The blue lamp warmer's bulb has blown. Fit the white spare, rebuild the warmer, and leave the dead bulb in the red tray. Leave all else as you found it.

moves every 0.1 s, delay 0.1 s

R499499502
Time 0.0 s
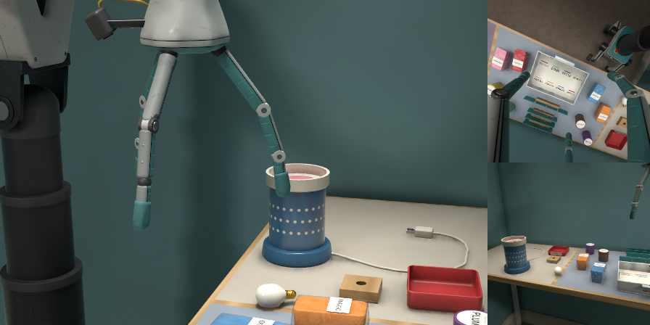C515 R483558433500600500539500592175t500404700i583548700m417548700e393496421

B500505500
B500518500
R500498503 B500534500
B500547500
B500553501
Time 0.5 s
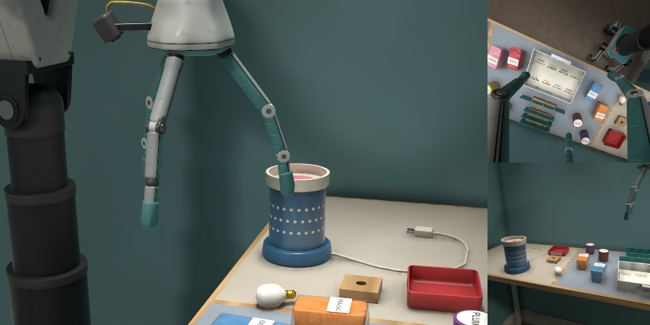C515 R486558439500600501540499592175t500404700i583548700m417548700e396496427

B500550501
B500538500
B500519500
hold
hold
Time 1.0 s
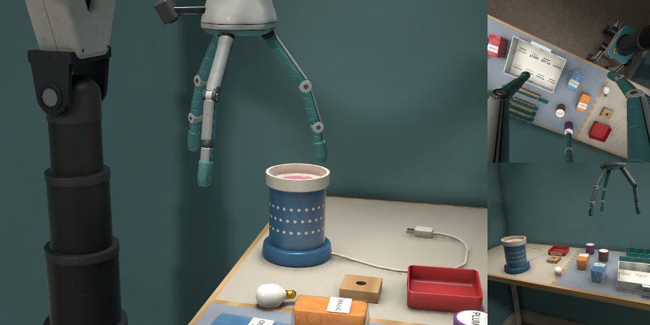C515 R496556463499600499539501592175t500404700i583548700m417548700e405496447

hold
hold
hold
hold
hold
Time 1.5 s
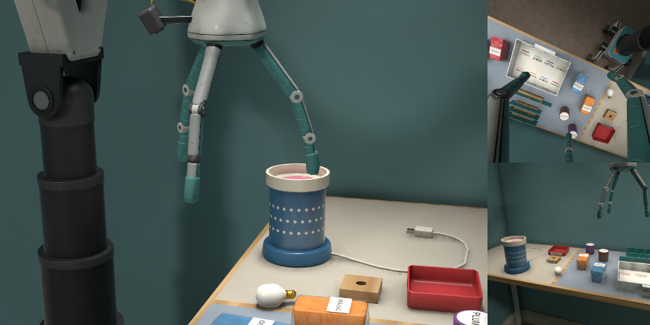C515 R494558458500600501539499592175t500404700i583548700m417548700e404496446

hold
hold
hold
hold
hold
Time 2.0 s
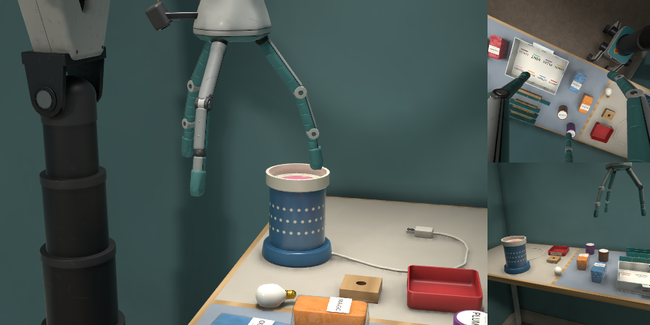C515 R495557459500600500539500592175t500404700i583548700m417548700e405496446

R505503524500506500500t500503500i497499500m503499500
R511508548500513500500t500509500i492496500m508496500
R515512567500518500500t500512500i490494500m510494500
R517513572499519500500t500511500i491494500m509494500
R516513572500519500500t500511500i491494500m509494500
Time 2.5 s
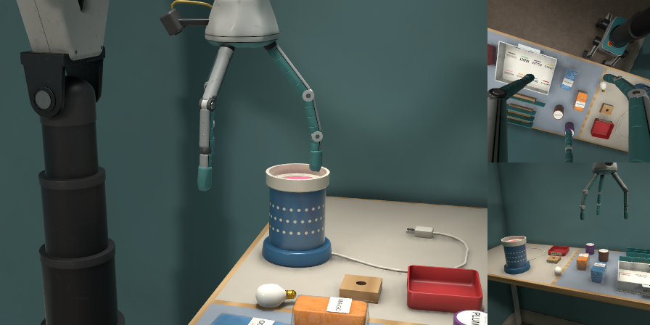C515 R498561473500600500552500585157t500415700i574543700m426543700e410499447

R516514571500519500500t500511500i491495500m509495500
R515514570500520500500t500504501i495497501m505497501
R516513570500520500500t500520501i475486501m525486501e544520517
R516513571500519500500t500503499i498499499m502499499
R516513571500519500500t500512500i486492500m514492500e547513522
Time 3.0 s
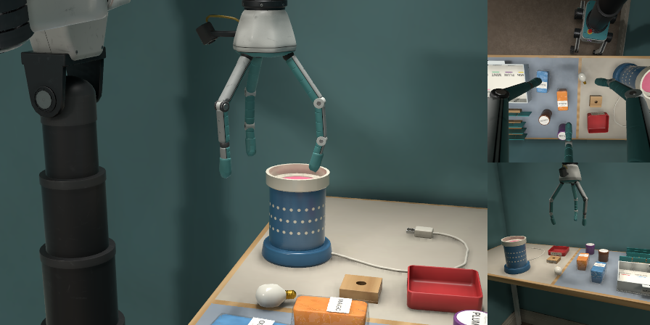C515 R506567503500600499574501567111t500435701i553530701m447530701e429509453

R515513571500519499500t500492499i511506499m489506499e546510524
R515513570500520499500i507504499m493504499e546510528
R515513570501520499500e546507530
R516514570501520500500e547505533
R516514570501519500500e545507537
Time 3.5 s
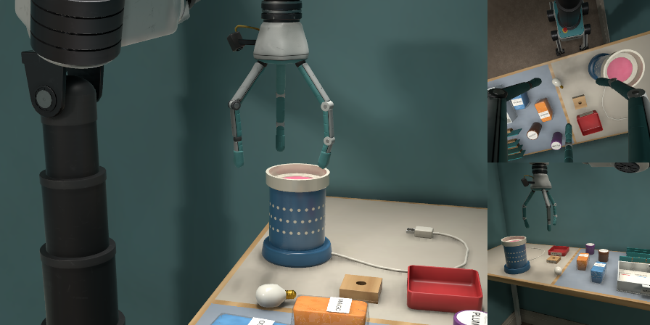C515 R513573533500600499590501543129t500429700i562535700m438535700e451514464

R516513570500519500500
R515513570500519499500e540515547
R514513568500519499500e538505544
R511510553501515499500e529498533
R508506536501510499500e519496522
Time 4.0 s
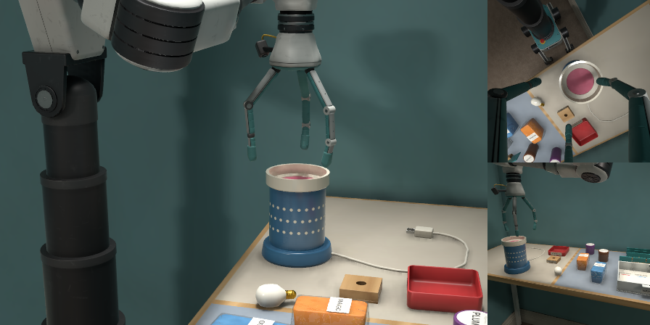C515 R520579562500600499599501516130t500429700i562536699m438536699e471518483

R503503518501505500500
R501501508
R500499503
hold
hold
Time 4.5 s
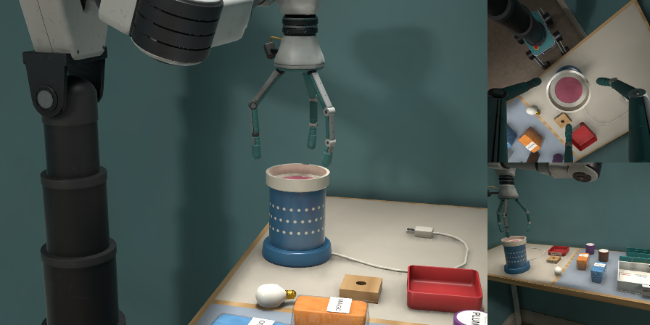C515 R522581568499600500600501510130t500429700i562536699m438536699e477517489

hold
hold
R499499503
hold
R499498503
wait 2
R499518501499500499500t500501500i499500500m501500500
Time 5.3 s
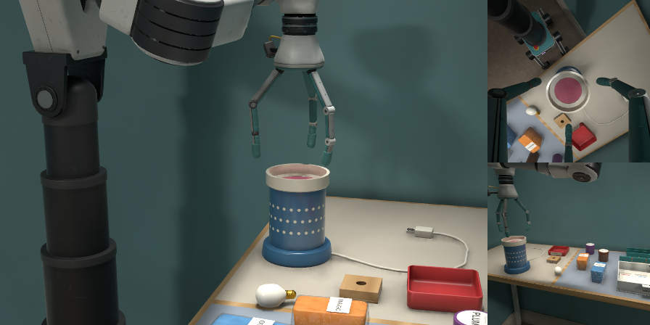C515 R522580569499600500599500510130t500429700i562536699m438536699e477517490

R499536501
R499552501
R499553501
R499546501
R499536501
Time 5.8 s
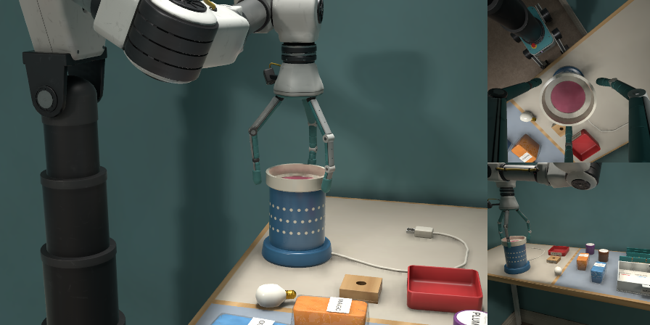C515 R522595569500600499599500510129t500430700i561536699m439536699e474524491

R499522501
hold
hold
hold
hold
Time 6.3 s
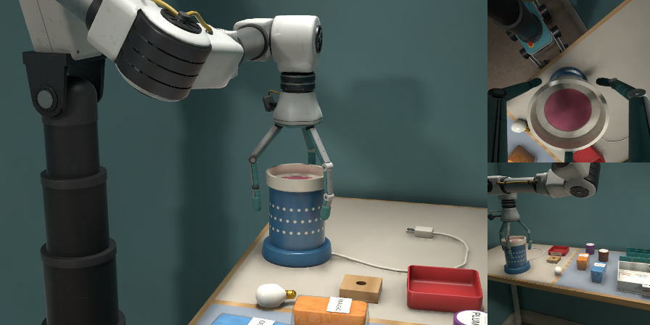C515 R522604568500600499599500510129t500430700i561536699m439536699e472529492

Rt500505500i495497500m505497500
hold
Rt500505500i495497500m505497500
Rt500505500i495497500m505497500
Rt500505500i495497500m505497500
Rt500505500i495497500m505497500
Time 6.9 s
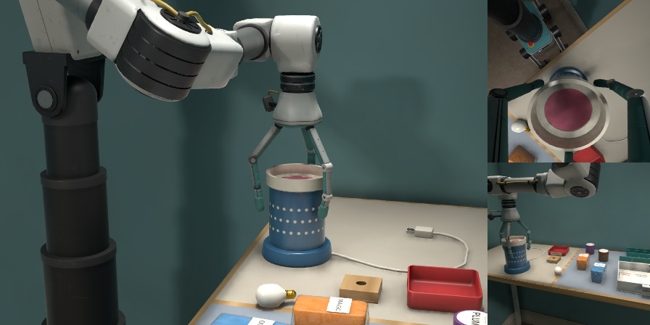C515 R522604568500600499599500510115t500436700i555532699m445532699e472529492

Rt500505500i495497500m505497500
Rt500505500i495497500m505497500
Rt500505500i495497500m505497500
Rt500505500i496497500m504497500
Rt500505500i496497500m500500501
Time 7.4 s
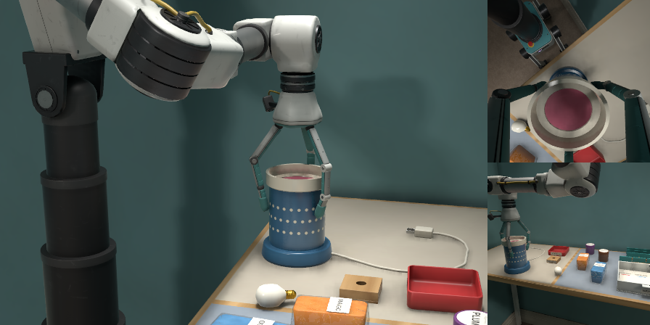C515 R522604568500600499599500510098t500445700i547528699m452528699e472529492

Rt500504500i495497500m505497500
Rt500512499i485491499m517490499
Rt500520498i475485497m527484496
R500491502t500523497i472484495m530483495
R500476502i472484495
R501458502e508480494
R502442502i472483495e512472493
R508440503t500521498m527484496
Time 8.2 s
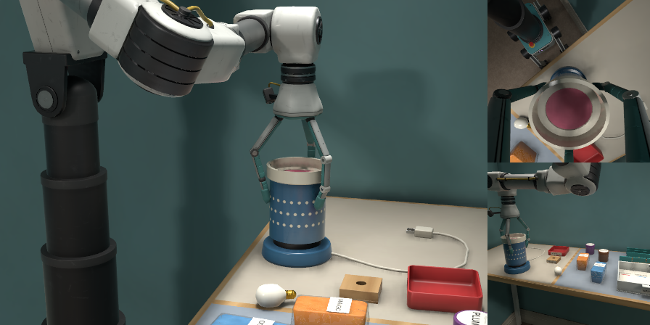C515 R522599569500600500599500510093t500448699i545528699m454527699e473526491

R517449505i473480495
R532465508
R548480510
R561490512i474479495m526486496
R567496513
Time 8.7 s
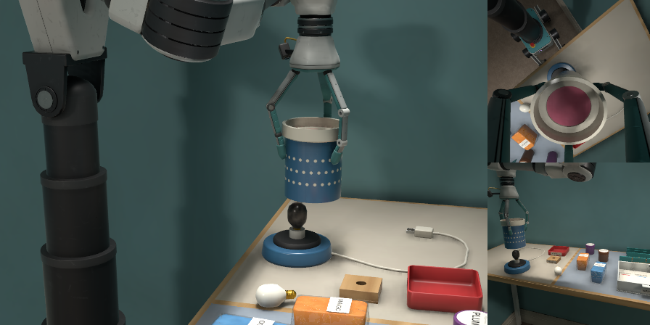C515 R531580570500600499599500510092t500447699i545528699m455526699e481516495

R566503513
R559512512
R547527510i474478495
R534541506e507509533
R520555504e500518526
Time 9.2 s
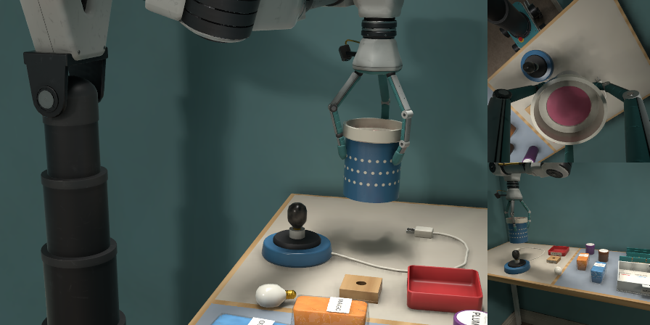C515 R558584575499600500599501510092t500447699i545528699m456527699e491513513

R509563502e495524521
R502559501e493525516
R499544500e494519512
R499525500e496511507
Re498505503
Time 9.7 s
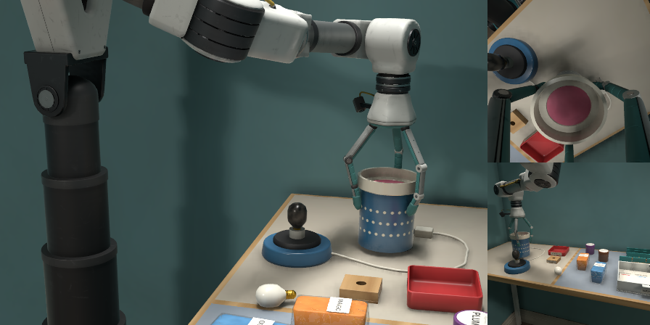C515 R564608575500600500599500510092t500447699i546527699m456527699e490521522

Rm523486497
R498506500
hold
hold
R497507500t500511499i486490499m511493499
Rt500499500i500500501m500500501
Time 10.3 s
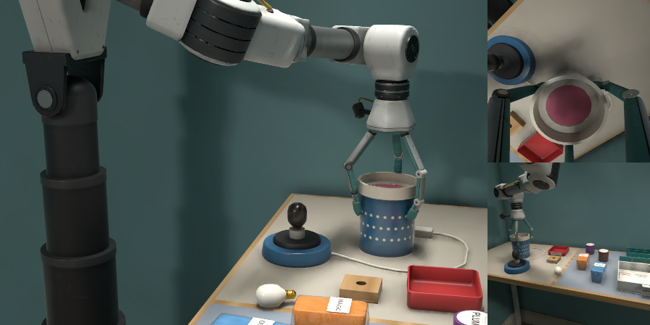C515 R564609576501600500599499510092t500446699i547526699m457526699e490522523

Ri501500500m499500500
Rt500499500i501500500m499501500
Rt500498500i501500500m499501500
Rt500497500i501501500m498501500
Rt500492500i507504500m491504500
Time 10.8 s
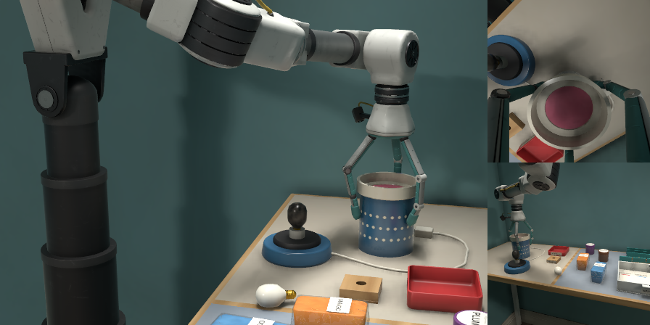C515 R563611575500600500599500510098t500444699i549528699m455528699e489523523

Rt500488501i511507500m487506500
Ri508505500
Rm494503500
hold
Rm499500500
R500487501500505500500
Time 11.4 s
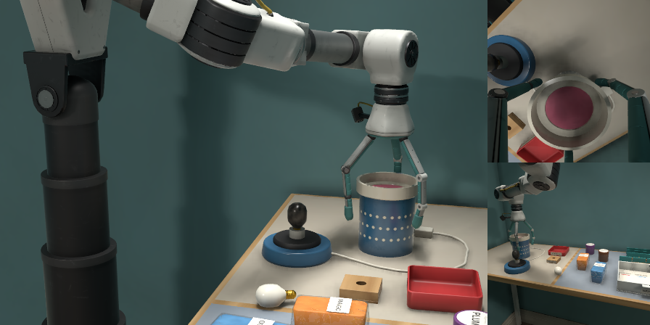C515 R563611575500600499599500510124t500431700i559534700m441534700e489523523

R500467501500512500500
R499447501500518500500
R498438501500522500500e506478487
R493442500500523500500e505479485
R486453499500522500500
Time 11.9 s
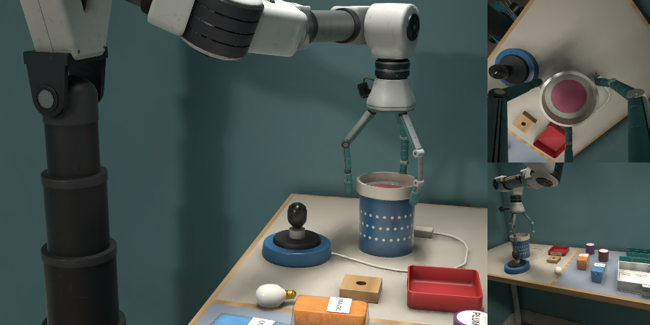C515 R563597575501600500600499493124t500431700i559534700m441534700e490518519

R476469497500522500500
R465483496500522501500
R457494494500523501500
R452501493500523501500
R449505493500523500500
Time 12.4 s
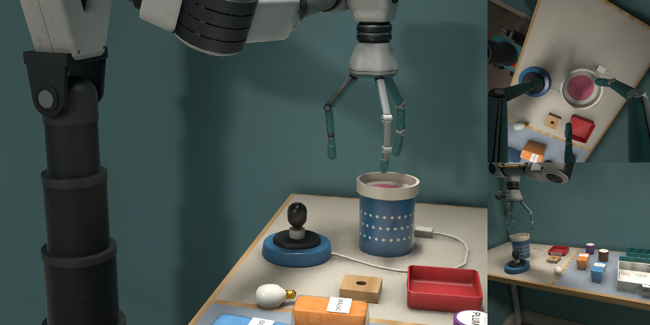C515 R553584574501600500592499460124t500431700i559534700m441534700e487518509

R448507493500523501500
R447507493499523501500e476519474
R448506493499524501500e479509472
R454505493499521501500e484501474
R466504495500515501500e488500481
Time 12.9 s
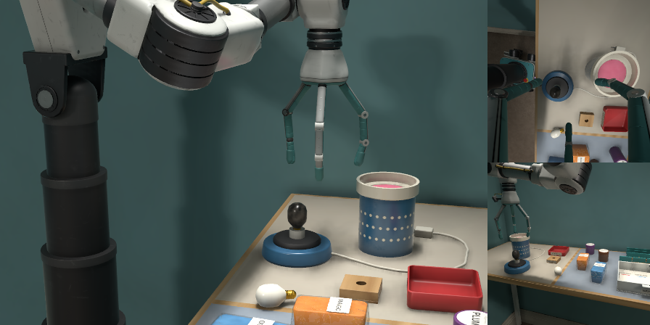C515 R531587570501600499573499432124t500431700i559534700m441534700e477526497

R479503498500509501500e492501489
R490501501
hold
hold
R499499501
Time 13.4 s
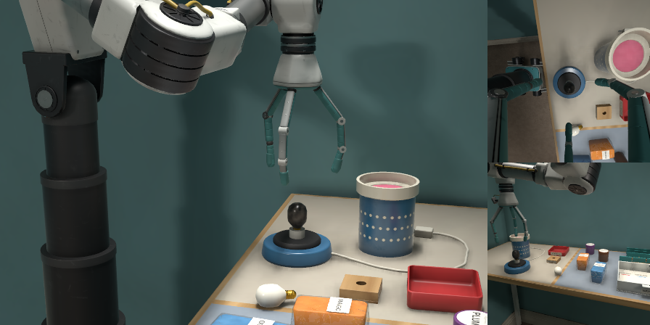C515 R522588569500600499562500422124t500431700i559534700m441534700e474527492

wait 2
R500499501500506500500t500505500i495497500m505497500
R500501501500512500500t500510500i490495500m510495500
R500509501500519500500t500511500i490494500m510494500
R499517501500522500500t500511500i490494500m510494500
R499524501500524499500t500511500i490494500m510494500
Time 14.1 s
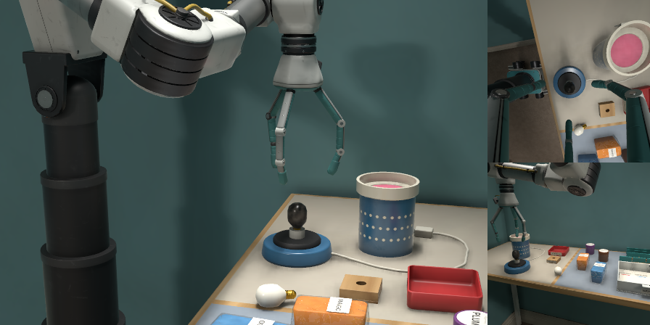C515 R522589569500600500553500415105t500441700i551529700m449529700e473528493

R499526500500525499500t500511500i489494500m510494500
R499528500500525499500t500512500i489494500m510494500
R499529501500525500500t500512500i490494500m510494500
R500530501500525500500t500512500i490494500m510494500e488518505
R500528501500523500500t500513500i490494500m511494500
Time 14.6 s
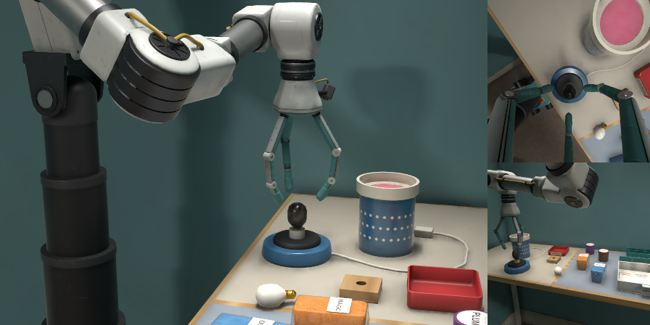C515 R521601568500600500519500402068t500459700i535520700m465520700e468537495

R500519501500516499500t500504499i496498499m504498499
Rt500510497i487493497m513493497
R500502502500503499500t500503500i497499500m503498500
R499500501t500506499i493496499m507496499
Rt500512497i487492496m513492496
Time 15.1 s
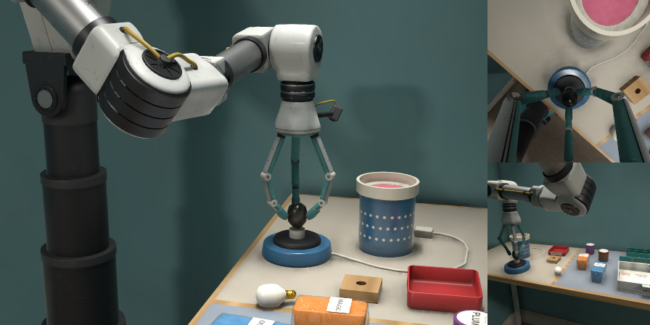C515 R522608568500600500498500400036t500474698i521512698m480512698e465542497

Rt500501501i500500501m500500501
Rt500500502i503502502m496502502
Rt500500501i496498500m503499500
R500499502500499500500t500509497i486492496m514492496
Rt500514495i479488493m521488493
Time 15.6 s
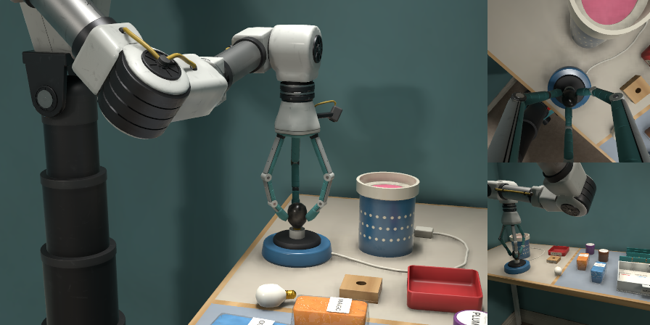C515 R521608568500600500497500400031t500479699i520512699m481511699e465542497

Rt500510497i483491494m515492495
R499499502500496500500t500507499i487492496m512494497
R499499502500477500500m513494496
R499498501500455500500m514493496e510481490
R499499501500439500500t500508498i486489495m516493495
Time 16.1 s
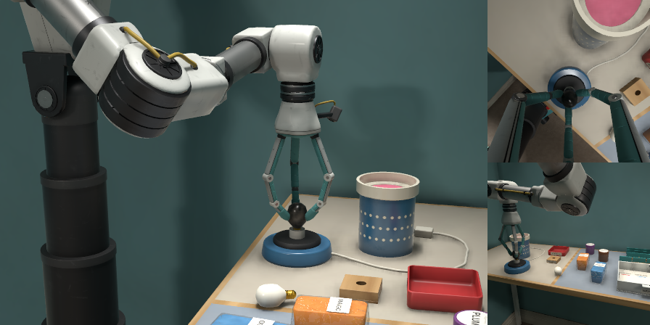C515 R522608568500600500505500400029t500481698i518512699m482509699e465541496

R500498501500433500500t500510497i486484494m518496495
R500498502500432500500t500511496i486479493m521500494e515472490
R500498502500431500500i490475493m522505494
R500498502500431500500i490474493m523506494
R500498504501431500500e513473494
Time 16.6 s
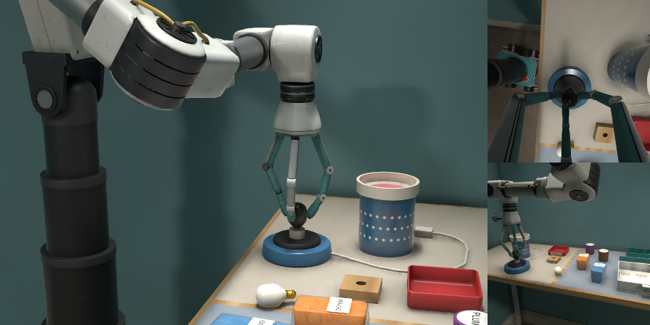C515 R521608568500600500583500445027t500481698i517515699m482504698e471530492

R500498506501431500500i485480493m519501495
R500498506500431500500
R499498507500431500500i482483493m517499495
R498498507500431500500e511476499
R497498507500431501500e511475499
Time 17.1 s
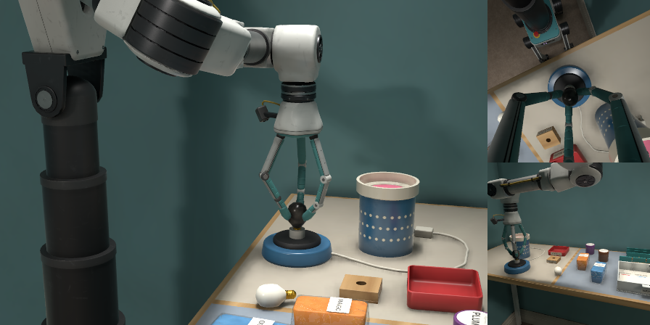C515 R522608567501600500591500541028t500481698i521511699m485508698e476520490

R496498506500431501500e510476500
R496498506500431501500e509477500
R495498505500431501500e508478500
R495498504500431501500e508479501
R495498504500431501500i482482492m517501495e508479502
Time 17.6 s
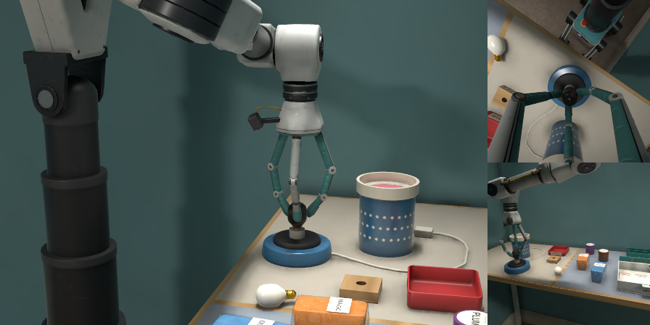C515 R523608568500600500514500599028t500480698i521511699m485508698e481510491

R495498503500432501500e508479503
R495498502500432500500e507479502
R495498501500432500500
R495498500499431500500
R496498499499431500500i481484493m514499496
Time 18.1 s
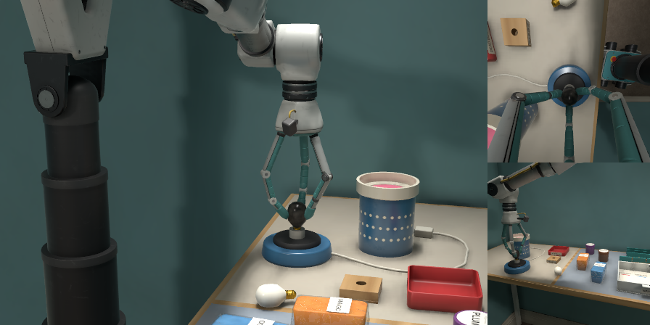C515 R522608569500600501424500565028t500479698i522510699m486509698e484501492

R497499499499431500500
R498498498500432500500e506480505
R499498498499432500500
R500498498499432500500
R500498498499435500500t501512497i480485492m513498496
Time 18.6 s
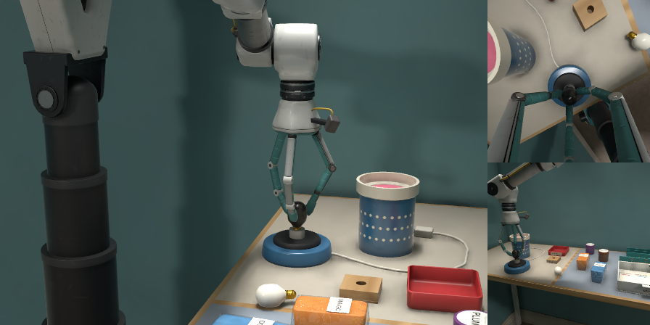C515 R521608569500600500405500470028t500480698i522510700m487509698e487493494

R501498499500454500500
R502498499500475499500
hold
hold
R502499500t501511497m512498496
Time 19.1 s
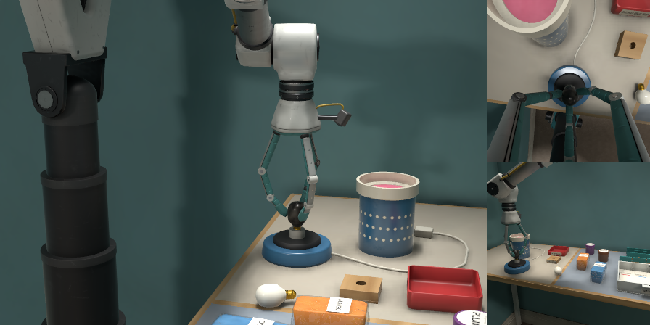C515 R521608569500600500439500421028t500480698i522511700m486509698e488489496

Rt501509497i485488494m509498497
R502499500500501500500t500503499i495496498m503499499
R502499500500505500500t500499500i501500500m500501500
R502499500500523500500t500499500i501500500m499501500
R501499500500544500500t500498500i502500500m499501500e497509496
R500499501499559500500t500498500i503501500m499501500
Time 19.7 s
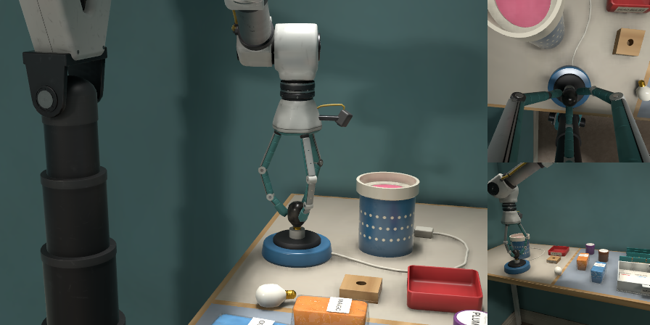C515 R521608569500600500430500429032t500478698i523512699m483511699e488489496

R500499501499565500500t500496500i503502500m495502500
R500499502499566500500t500495500i501502500m492503500
R499499501500567500500t500496501
R499499501500566499500m497501501
R499499501500566499500e493517494
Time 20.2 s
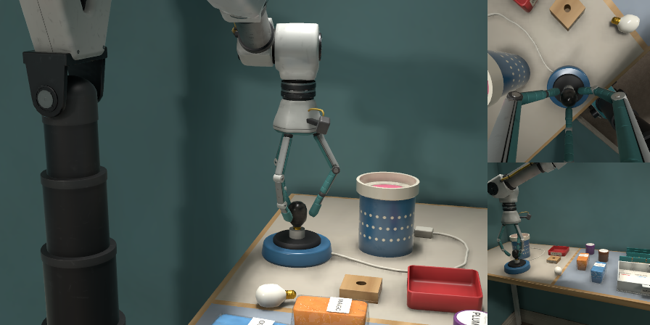C515 R522608568500600500401500516044t500472699i525514700m476514699e486496494

R499499502500566500500
R500499502500566500500
R500500502500567500500
R500500501500567500500e493519497
R500499500500567500500
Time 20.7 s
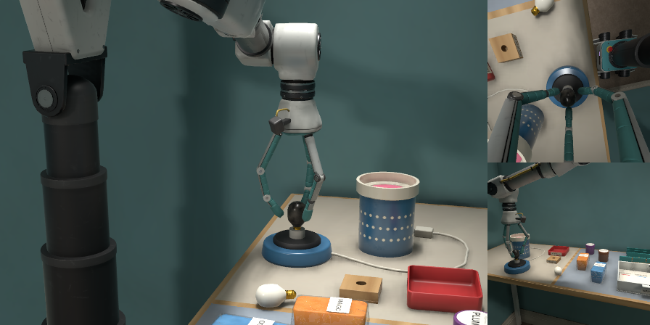C515 R522608569500600500467500594044t500472699i525514700m476514700e482506491

R499499501500566500500
R499499501500566500500
R499499502500566500500e491520498
R500499501500566500500
R500499501500566500500
